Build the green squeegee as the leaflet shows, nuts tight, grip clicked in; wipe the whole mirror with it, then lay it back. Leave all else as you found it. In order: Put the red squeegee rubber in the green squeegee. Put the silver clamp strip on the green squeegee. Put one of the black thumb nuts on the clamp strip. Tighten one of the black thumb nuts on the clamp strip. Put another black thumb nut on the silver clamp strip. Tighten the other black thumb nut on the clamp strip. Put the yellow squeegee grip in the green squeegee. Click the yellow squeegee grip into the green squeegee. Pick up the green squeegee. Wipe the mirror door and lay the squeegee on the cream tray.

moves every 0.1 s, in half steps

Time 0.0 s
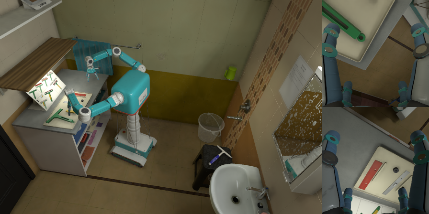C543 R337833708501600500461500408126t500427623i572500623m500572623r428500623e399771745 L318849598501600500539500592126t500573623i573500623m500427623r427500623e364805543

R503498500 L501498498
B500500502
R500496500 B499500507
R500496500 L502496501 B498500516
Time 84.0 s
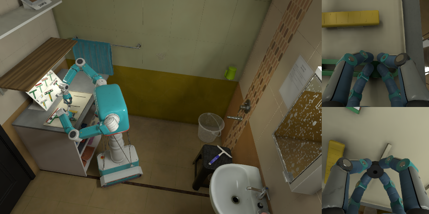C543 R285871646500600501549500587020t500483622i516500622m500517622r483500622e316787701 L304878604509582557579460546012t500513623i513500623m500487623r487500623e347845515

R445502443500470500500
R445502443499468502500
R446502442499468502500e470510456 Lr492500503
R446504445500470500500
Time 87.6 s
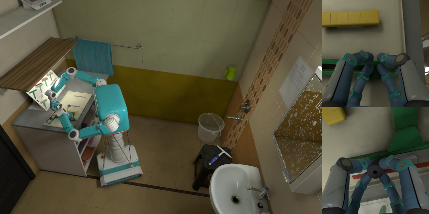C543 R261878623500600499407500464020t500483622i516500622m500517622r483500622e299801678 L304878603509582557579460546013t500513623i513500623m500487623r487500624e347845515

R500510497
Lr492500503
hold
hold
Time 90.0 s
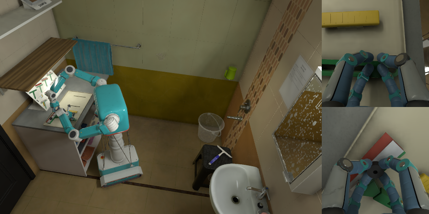C543 R261879623500600500594500465019t500484622i516500622m500516622r484500622e300790670 L304878604509582557579460546012t500513623i513500623m500487623r487500623e347845515

R501502496500608500500
R501502496500610500500 Lr493500503
R502502497500608500500e502500511
R501502496500608500500
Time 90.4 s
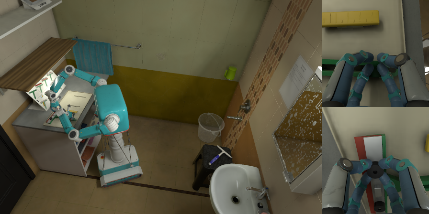C543 R261879623500600500540500408019t500484622i516500622m500516622r483500622e301787667 L304878604509582557579460546013t500513623i513500623m500487623r487500623e347845515

R501502496500608500500
R501502496500602500500
R500502497498564499500
R500502497498524499500
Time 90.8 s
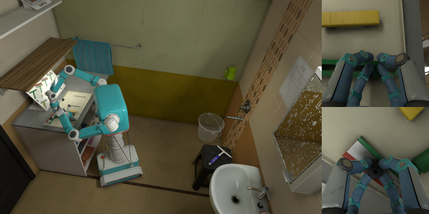C543 R261879623500600500482500402019t500484622i516500622m500516622r483500622e301785665 L304878604509582557579460546013t500513623i513500623m500487623r487500623e347845515

R500502497500504500500
hold
Rt500515492i479500488m500477487r522500488
R500498497t500505498i492500497m500492497r508500497
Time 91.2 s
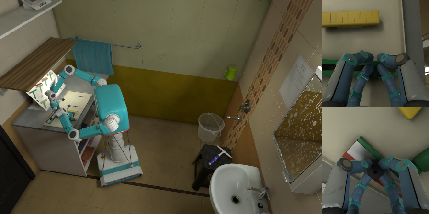C543 R261879623500600500482500402020t500484622i516500622m500517622r483500622e301785665 L304878604509582557579460546013t500513623i513500623m500487623r487500623e347845515

R501494496t500499500i501500500m500501500r499500500
Rt500498500i502500500m500502500r498500500 Lm500498501
R501498498500494500500t500497499i503500499m500503499r498500499 Lr492500502
R501500498500456500500t500497499i504500499m500503499r497500499
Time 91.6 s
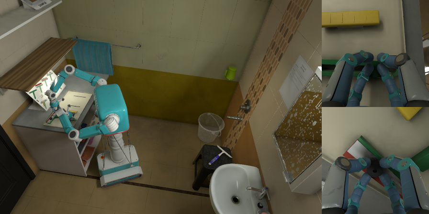C543 R261878623500600500488500401026t500480622i519500622m500520622r480500622e301784665 L304878604509582557579460546012t500513623i513500623m500487623r487500623e347845515

R500502497500416500500t500496500i505500500m500504500r496500499
R498504499500398500500t500496501i505500501m500504501r496500501
R498504499503396500500t500497501
R500502497502394501500m500502501 Lr493500503
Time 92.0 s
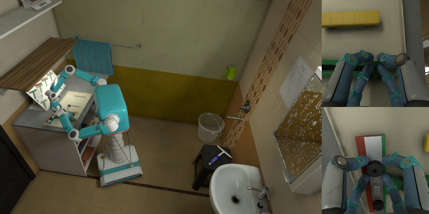C543 R261878623500600501559501419034t500476623i524500623m500523623r476500623e301787668 L304878604509582557579460546012t500513623i513500623m500487623r486500623e347845515

R500502497500394500500
R501504498501394498500t500499500m500501500
R500502497501394498500
R500502497500394500500
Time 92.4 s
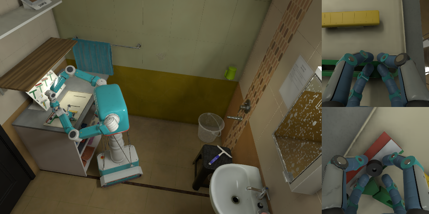C543 R261878623500600500599500485036t500475623i524500623m500524623r475500623e300791671 L304878604509582557579460546012t500513623i513500623m500487623r486500623e347845515

R500502497500394500500
R501504498500394500500e501516526
R500504497500394500500
R500504497500394500500
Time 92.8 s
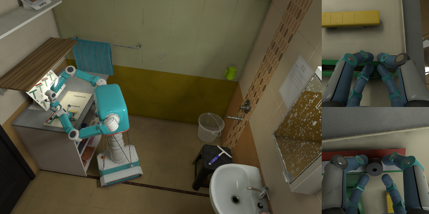C543 R261878623500600500586500552036t500475623i524500623m500524623r475500623e300794674 L304878604509582557579460546012t500513623i513500623m500487623r486500623e347845515

R500502497500394500500 Lr494500504
R501502498500394500500
R500502497500394500500e504512522
R500504497502394501500 Lr493500503
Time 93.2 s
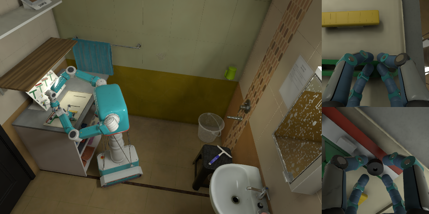C543 R261878623499600500513501599036t500475623i524500623m500524623r475500623e299796675 L304878603509582557579460546012t500513623i513500623m500487623r488500624e347845515

R500504497502394501500
R498504499501396498500
R498502499501394498500 Lr492500503
R500502497500394500500
